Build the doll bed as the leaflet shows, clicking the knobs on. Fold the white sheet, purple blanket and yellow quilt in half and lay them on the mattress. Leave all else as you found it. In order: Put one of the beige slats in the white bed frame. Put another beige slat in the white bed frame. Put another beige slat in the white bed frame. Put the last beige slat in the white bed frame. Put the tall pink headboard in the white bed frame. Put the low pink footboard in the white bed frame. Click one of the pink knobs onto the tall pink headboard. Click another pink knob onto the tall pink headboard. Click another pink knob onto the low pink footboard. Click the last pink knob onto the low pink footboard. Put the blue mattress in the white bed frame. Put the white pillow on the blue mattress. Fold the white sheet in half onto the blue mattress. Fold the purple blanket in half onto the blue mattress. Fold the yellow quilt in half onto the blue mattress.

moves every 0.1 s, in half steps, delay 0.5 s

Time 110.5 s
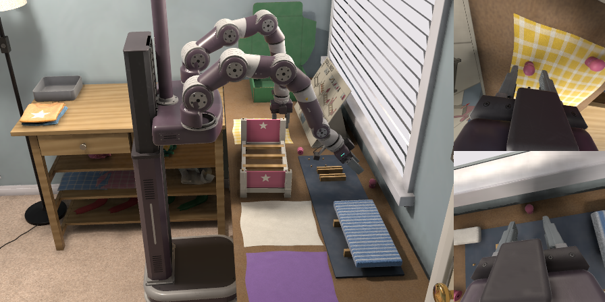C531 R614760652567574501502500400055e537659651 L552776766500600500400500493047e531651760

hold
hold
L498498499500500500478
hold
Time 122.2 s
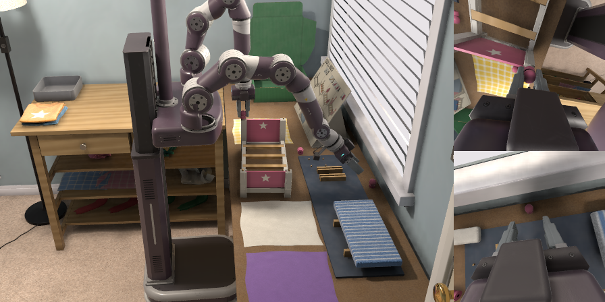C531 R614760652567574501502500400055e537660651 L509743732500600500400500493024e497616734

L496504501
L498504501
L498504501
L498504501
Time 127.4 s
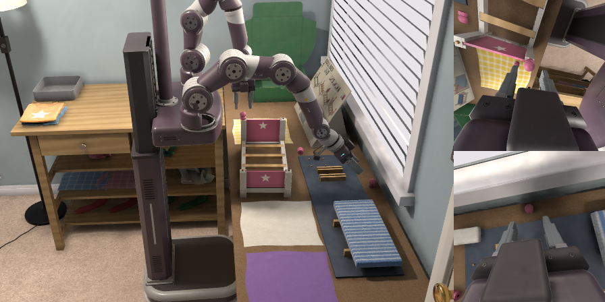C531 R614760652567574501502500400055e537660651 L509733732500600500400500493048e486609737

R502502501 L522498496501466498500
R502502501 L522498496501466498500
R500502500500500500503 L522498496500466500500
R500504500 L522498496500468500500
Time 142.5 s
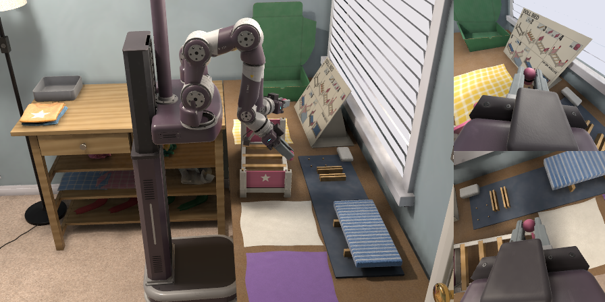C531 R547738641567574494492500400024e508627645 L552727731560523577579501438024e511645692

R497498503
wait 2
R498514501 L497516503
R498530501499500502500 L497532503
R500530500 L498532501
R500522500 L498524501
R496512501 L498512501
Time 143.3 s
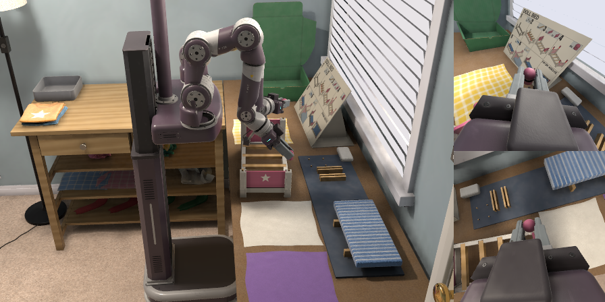C531 R547738641567574494492500400024e508627645 L552727731560523577579501438024e511644692

hold
R497498503
hold
hold
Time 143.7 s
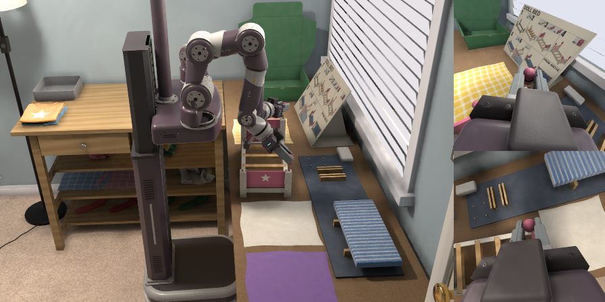C531 R547743641567574494492499400024e511632645 L552732731560523577579501439024e512650690

hold
R498502501 L496504501
R498506501 L496510499
R498506501 L496514499
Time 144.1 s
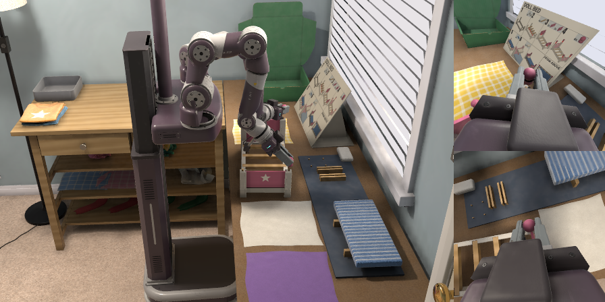C531 R547745641567574494492499400024e513634645 L552734731560523577579501438024e513651690

R495508503 L496514499
R495508503 L496514499
R497506503 L496512499
hold
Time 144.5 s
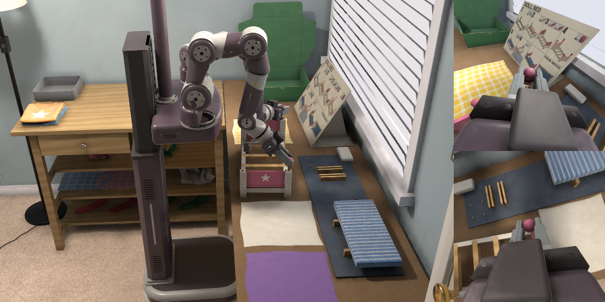C531 R547746641567574494492499400024e513634645 L552734731560523577579501438024e513652690

L498502501
hold
hold
hold
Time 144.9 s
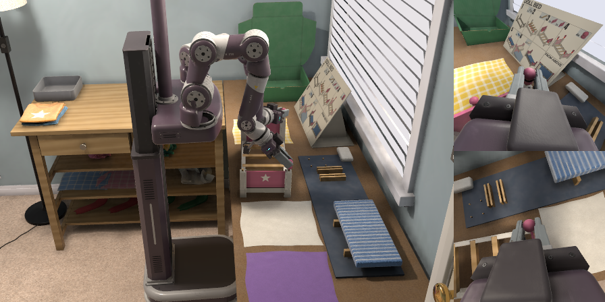C531 R547748642567574494492499400024e514636645 L551738731560523577579501438024e513655689

hold
L498500501
L498502501
L498504501
hold
L499502502
hold
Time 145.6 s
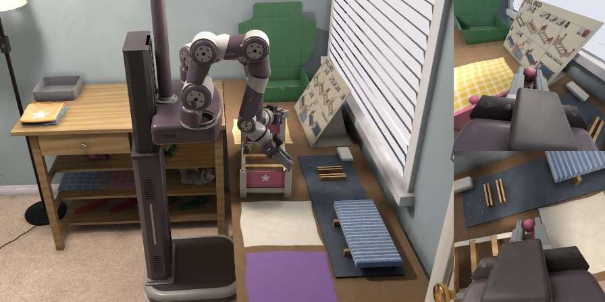C531 R547748642567574494492499400024e514637645 L551739731560523577579501438024e513656688

L498502501
L498502501
L498502501
L498502501
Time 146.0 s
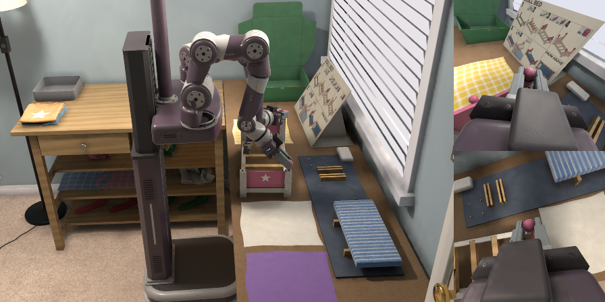C531 R547748642567574494492499400024e514637645 L551739731560523577579501438024e513657688

L498502501
L498502501
L498502501
hold
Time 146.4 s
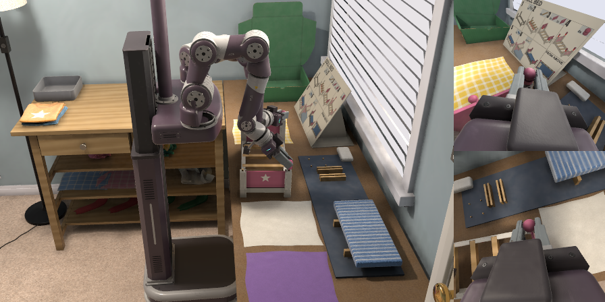C531 R547748642567574494492499400024e514637645 L551740731560523577579501438024e514658688

hold
L498502501
L498502501
L498504501
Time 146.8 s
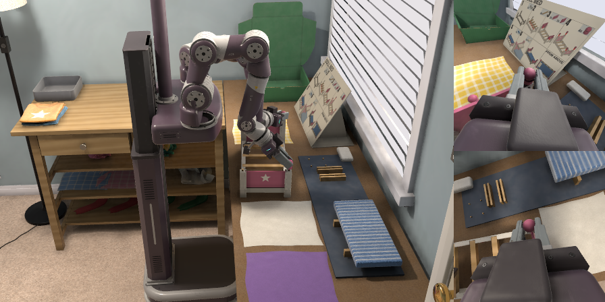C531 R547748642567574494492499400024e514637645 L551741731560523577579501438024e514658688

hold
L498506501
hold
hold
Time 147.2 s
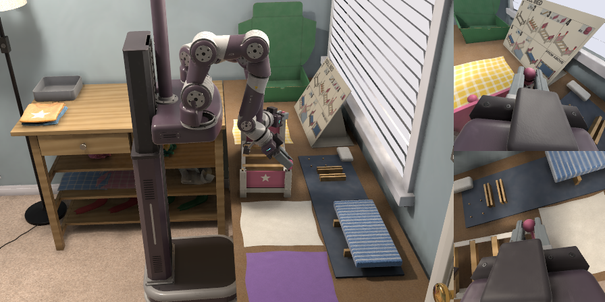C531 R547748642567574494492499400024e514637645 L551741731560523577579501438024e514659688

hold
hold
L498504501
L498502501
L498498501
hold
R498498501 L498496501
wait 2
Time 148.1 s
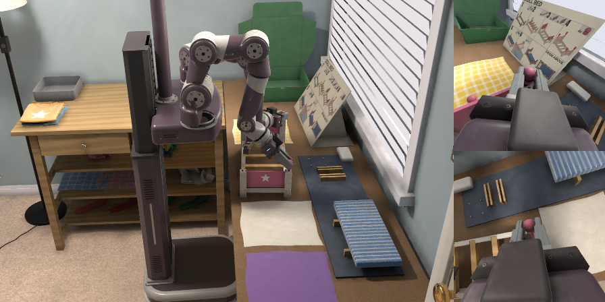C531 R547748642567574494492499400024e515637645 L551741731560522577579501438024e514660688

hold
hold
hold
hold
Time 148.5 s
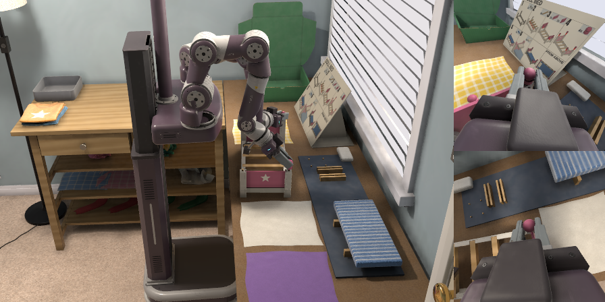C531 R547748642567574494492499400024e514637645 L551741731560523577579501438024e514659688

hold
L498500501499500502524
hold
hold
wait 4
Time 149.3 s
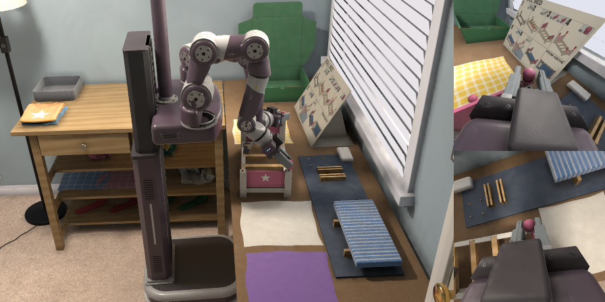C531 R547748642567574494492499400024e514637645 L551741731560523577579502438047e514659688

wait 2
R498502501
hold
R498502499
hold
R498502501
hold
R498502501
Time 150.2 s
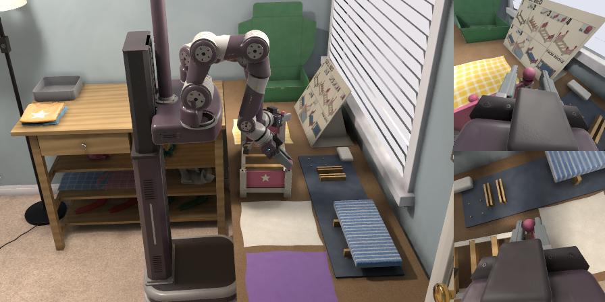C531 R547749642567574494492499400024e515637645 L551741731560524577579502438048e514658688

hold
R498502501
R498502501
R498502501
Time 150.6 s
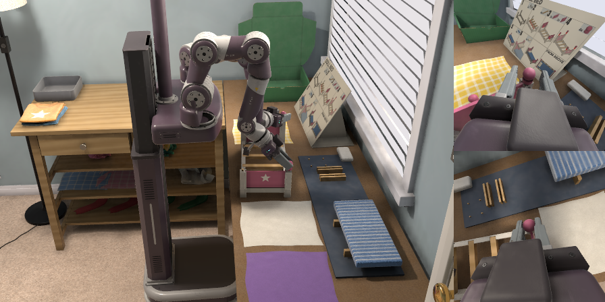C531 R547749641567574494492499400024e515638645 L551741731560524577579502438048e514658688

hold
R498500501
R498500501
R498500501
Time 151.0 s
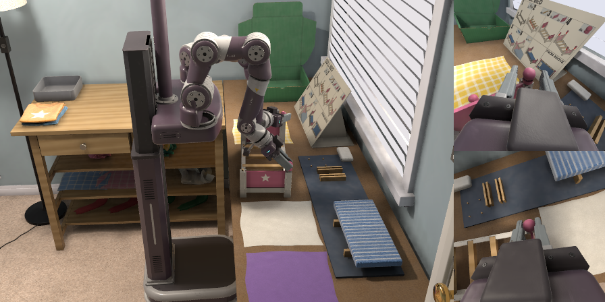C531 R547750642567574494492500400024e516639645 L551741731560524577579502438048e514658688

hold
hold
R498500501
R498502501
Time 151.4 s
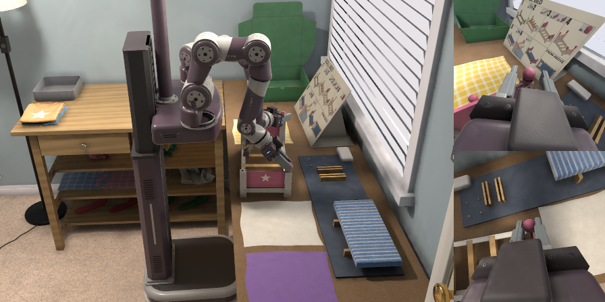C531 R547751642567574494492500400024e516640645 L551741731560524577579502438048e514658688

R498502501
R498502501
R498504501
R498506501
hold
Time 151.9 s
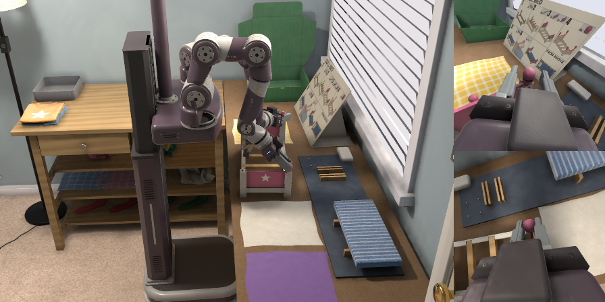C531 R547751642567574494492500400024e516640645 L551741731560524577579502438048e514658688

hold
hold
hold
hold
R498504501
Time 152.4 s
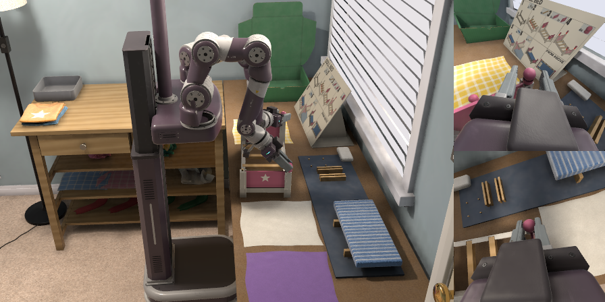C531 R547751642567574494492500400024e516641645 L551741731560524577579502438048e514658688

R498500501
R498498501
R498496501
hold
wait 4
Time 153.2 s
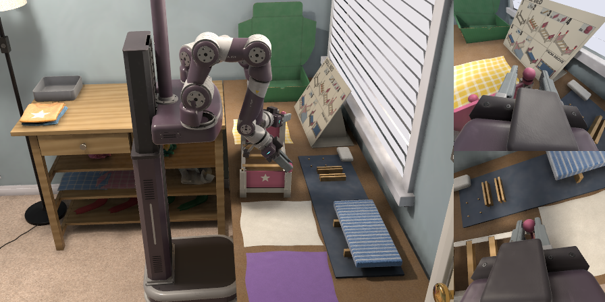C531 R547751642567574494492500400024e516640645 L551741731560524577579502438048e514658688

hold
hold
hold
R498498501500500500524
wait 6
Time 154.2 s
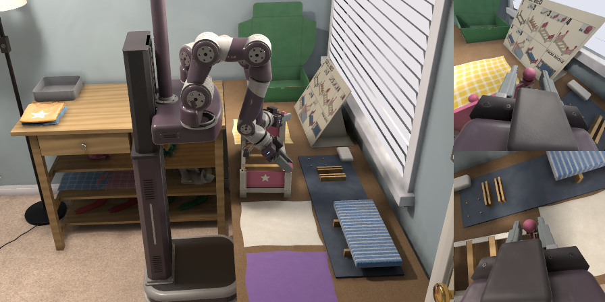C531 R547751642567574494492500400047e516640645 L551741731560524577579502438048e514658688

hold
R498490501 L496484499498500499504
R498478501 L495466496
R498466501 L493446496
R498456501 L493434496502500501500
R500452500 L502444501502506507500
R501456496502500501500 L515460506502512515500
R503464490504502499500 L526476511502516521503
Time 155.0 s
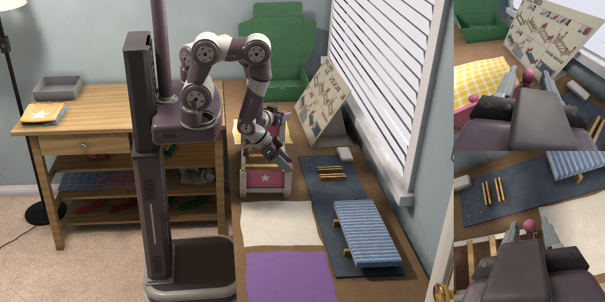C531 R547750641567574494492500400048e516639645 L551739730560524577579501438052e513657688

R504474485507506496500 L531486515501520525500
R508484477510508492500 L531490517501522525496
R507494473512510493500 L526490518504522524500
R506498469515512492500 L522492516504522524500
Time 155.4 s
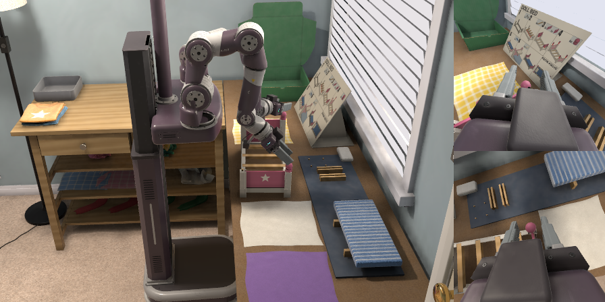C531 R547741641567574495492500400048e510630645 L551727729561526575576505436052e510645691

R507500467515512492500 L519492513504522524500
R509500467513512491500 L517492515504522522500
R509500467513510491503 L514492516504522522500
R509500465515510492500 L510492515504524522500
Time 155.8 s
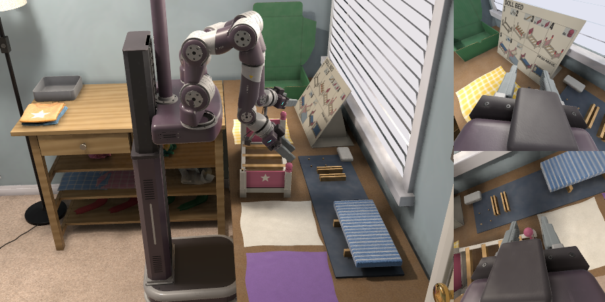C531 R548736637569572496487507401048e506626641 L558724732566537565563520425050e511635699

R507500465515512492500 L504492516506526522500
R507500467512512493495 L502492515507524521500
R507500467512510493500 L500494515505524520500
R507500467515510492500 L498496516507524521500
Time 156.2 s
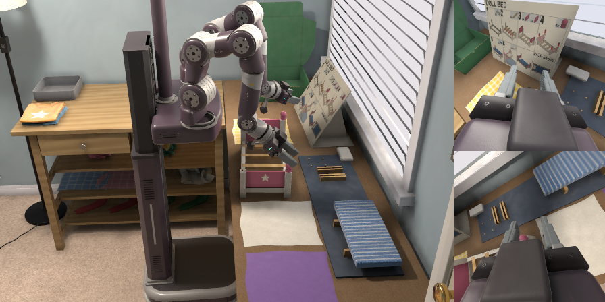C531 R551737629573568498480518404048e506628633 L563723736569547556545533417050e512629708

R509500467513512491500 L494496515507526521500
R507500465513512491500 L489498516507526519500
R507500467515512492500 L489498516507526519500
R507500467515512492500 L486498515507526519500
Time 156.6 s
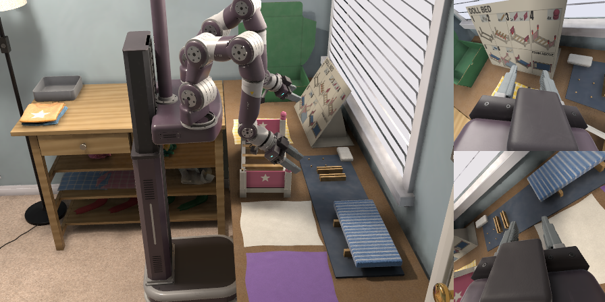C531 R553737622577564499473530408045e506631625 L565721738570556545523542412050e511622717

R509500467513510491503 L484500514507526519500
R507502467513510491500 L480500513508526517500
R506502469514512493496 L478500513508526517500
R506504471516510494500 L475502514510528517500
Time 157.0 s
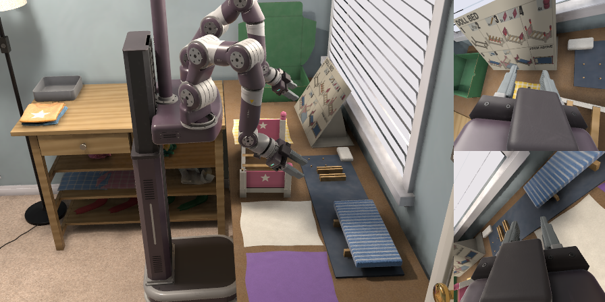C531 R555738614581559499468542415046e506635617 L564721742568564535498549413050e508617725

R507508475516508494500 L473504515510528517500
R504512476516506494500 L471506515508526517500
R504512478516506494500 L470506513508526515500
R504512478517508492500 L467506514508528515500
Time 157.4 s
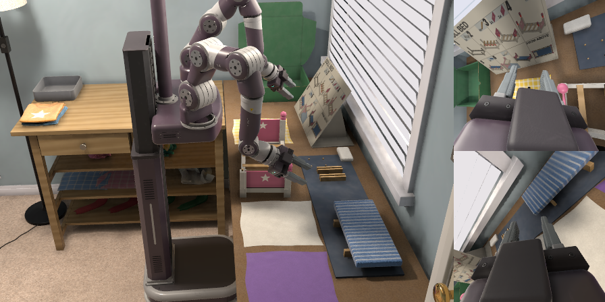C531 R557739606584554498464553423049e505639611 L560722744565571526474553419050e505613732

R504514478517508492500 L465506515508528515500
R503514480516506494500 L463508515508528515500
R503512480518506495500 L461508514510528515500
R504512478518506495500 L461510514510528515500
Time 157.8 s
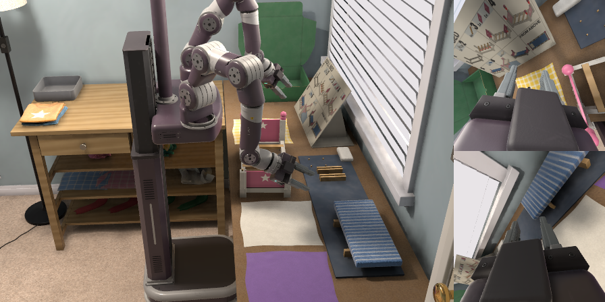C531 R559741600586550500463563432044e505643605 L555723747560578518452554431050e502611738

R504514478516506494503 L459510514508528515500
R504514478516508494500 L457510513509528513500
R504512478516508494496 L457510513509528513500
R504512478516506494500 L455510515508528515500
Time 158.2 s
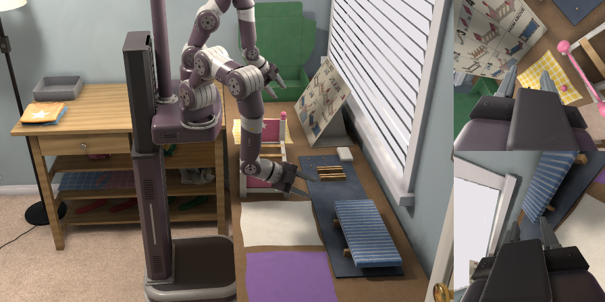C531 R560745595589546502463574443044e505649600 L547725750554583511432551448050e499609743

R506512479518506495500 L453510514510528515500
R506514479518506495500 L453508514511528513500
R504514478516506494500 L453512512508526515500
R504512478516508494500 L458526509505522518500
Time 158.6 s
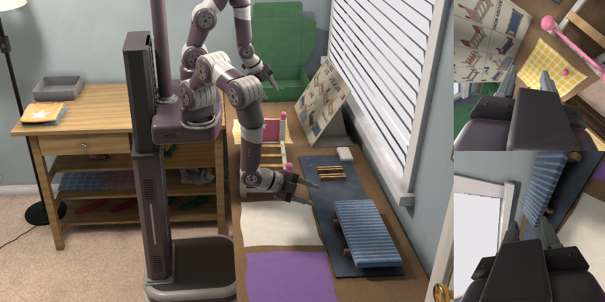C531 R562748590591541503464582456047e505655595 L539727752547588506417547468050e496608747

R504512478516508494500 L465542505503518519500
R506514479516508494500 L473562501501510525500
R506514479518506495500 L479578494498502529500
R506512477518506495500 L479586492498500531500
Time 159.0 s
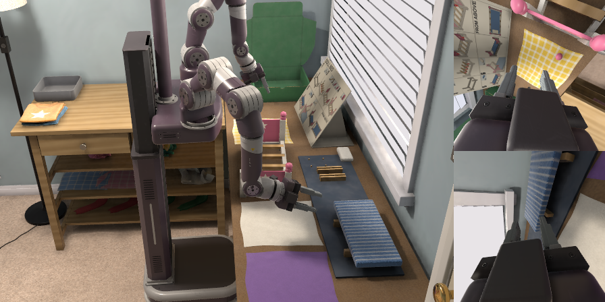C531 R563751585593537504466589469042e504662591 L529729755539592503408539491050e493608750

R504512478516506494500 L483584493498500529500
R503510480514506493500 L487576494498500522500
R502510484514506495500 L490564497498500514500
R499506489509504496500 L494544500500500508500
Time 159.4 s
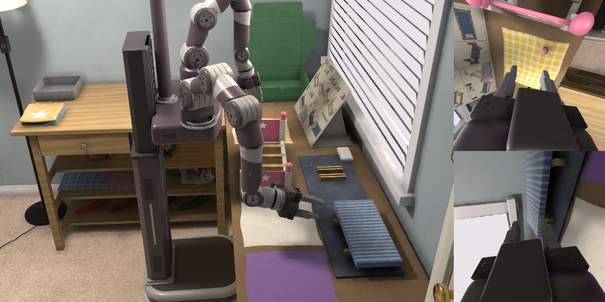C531 R565755580595532504469594482042e504668588 L522741755523597501403523502050e500613753

R498500493505504497500 L496526501501498504500
R499500498 L498512501
Le462502496
hold
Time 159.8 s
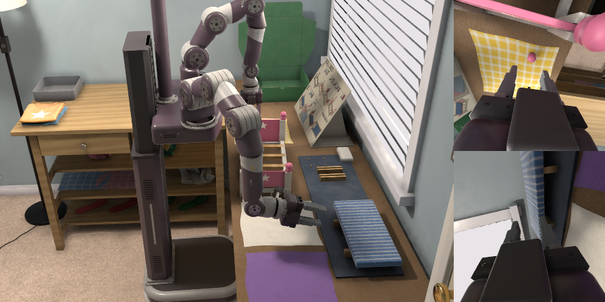C531 R566758575596527503473596496042e503675586 L519759754503600500400503501050e517630754

hold
L498498501
hold
R498496501 L497498503
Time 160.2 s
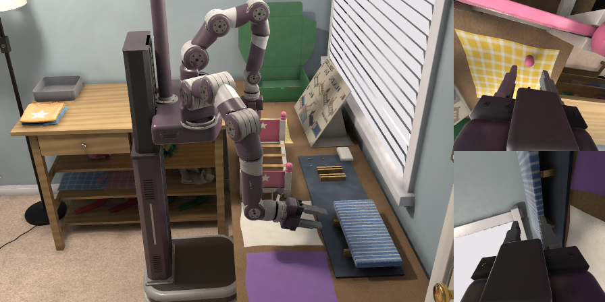C531 R566759573597526502474597500042e503677585 L518765753500600500400500501050e522637754

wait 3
L498510501500500500503
L498524501500502500497
L499538502
L499550504
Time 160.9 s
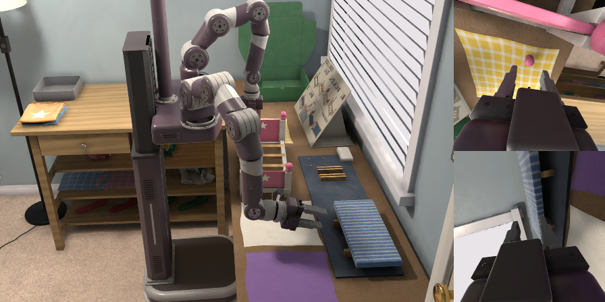C531 R566759573597526502474597500042e503677585 L518764754500600500400500501050e522637755

L497552503
L497546503498500499497
L497532503498500499507
L498520501
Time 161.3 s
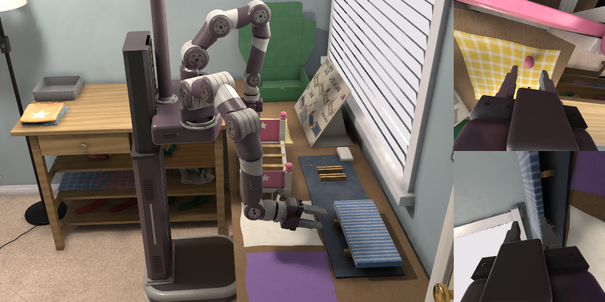C531 R566759573597526502474597500042e503677585 L518768754500600500400500501047e524640755

L498508501
hold
hold
L498500501500502500489
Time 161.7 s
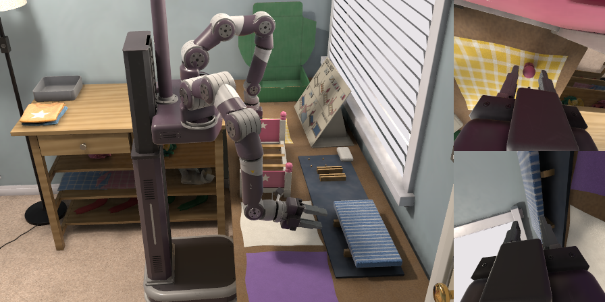C531 R566759573597526502474597500042e503677585 L518779754499600499400499502044e528651756

hold
hold
hold
L499498502500500500491
hold
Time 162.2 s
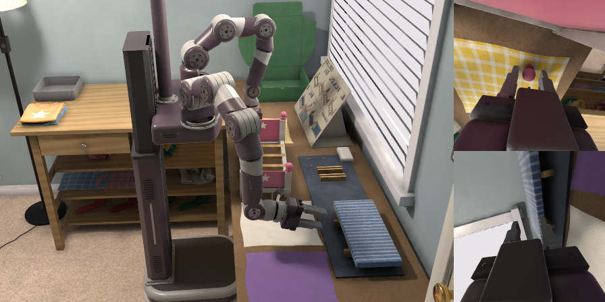C531 R566759573597526502474597500042e503677585 L518781754500600499400500502044e529654757

hold
L498498499501500498490
L498498499501500498490
L498500501500500500490
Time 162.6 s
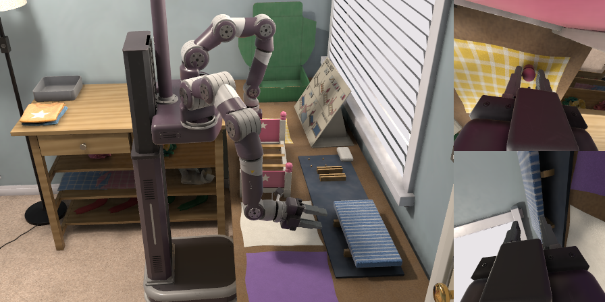C531 R566759573597526502474597500042e503677585 L518781754500600500400500502033e529654757

hold
hold
hold
L499484502
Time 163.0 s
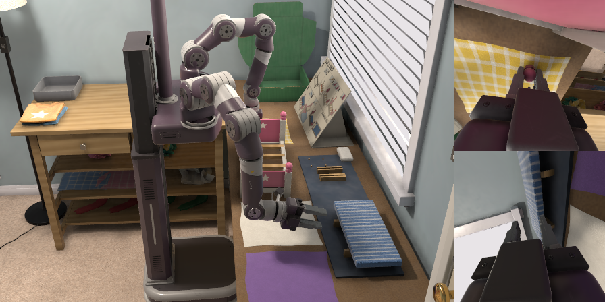C531 R566759573597526502474597500042e503677585 L518781754500600500400500502024e529654757

L499468502
L499450502
L499436502
L499426502500498500500
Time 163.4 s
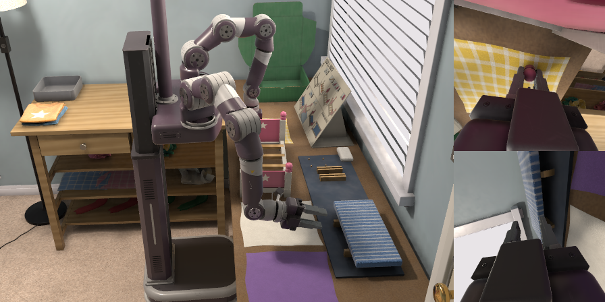C531 R566759573597526502474597500042e503677585 L518781754500600500400500502024e529654757

L499422502
L501422502
L501422502
L499422504
